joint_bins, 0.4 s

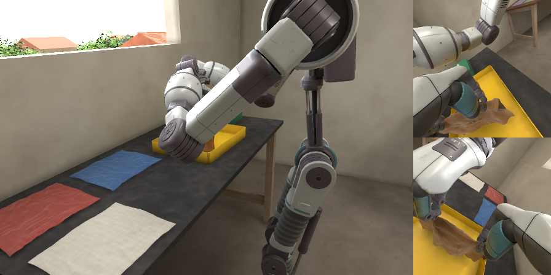R joints 28 39 -11 106 75 -92 -47, 570 -269 191, 0 0 -100, 25 97 0, 0, tips 21 37 153, 26 57 153, 6 55 152. L joints 51 11 -63 109 64 -82 -25, 417 -230 191, 1 1 -100, 25 97 1, 0, tips 20 -48 152, 28 -64 155, 6 -56 152. Torso joints 570. Base. Camera 22 1040 565, 28 -90 -35, -96 -29 -3

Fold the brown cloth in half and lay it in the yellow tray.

121 131 130 123 129 133 119 0 128 128 128 128 128 128 128 128 128 124 124 123 121 122 134 125 0 128 128 128 128 128 128 128 128 128 128 128 128 128
